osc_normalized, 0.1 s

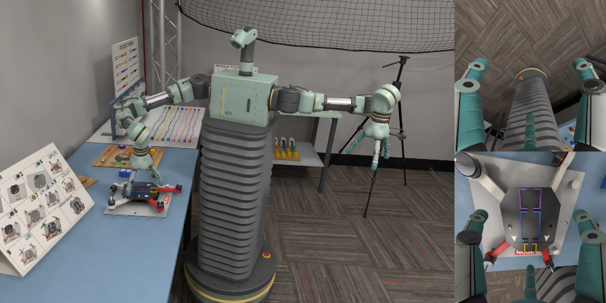R 442 -295 93, -11 -10 -99, -99 9 10, 142, tips 0 -83 147, 71 41 146, -71 41 147. L 204 579 304, 0 0 -100, 99 15 0, 142, tips 0 82 147, 71 -41 147, -71 -41 147. Base. Camera 1488 427 810, -87 -29 -41, -34 94 6

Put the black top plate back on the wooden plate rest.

[-0.006, -0.002, -0.037, 0.000, 0.000, 0.000, -1.00, 0.000, 0.000, 0.000, 0.000, 0.000, 0.000, 0.000, 0.000, 0.000, 0.000, 0.000, 0.000, 0.000, 0.000, 0.000, -1.00, 0.000, 0.000, 0.000, 0.000, 0.000, 0.000, 0.000, 0.000, 0.000, 0.000, 0.000, 0.000]
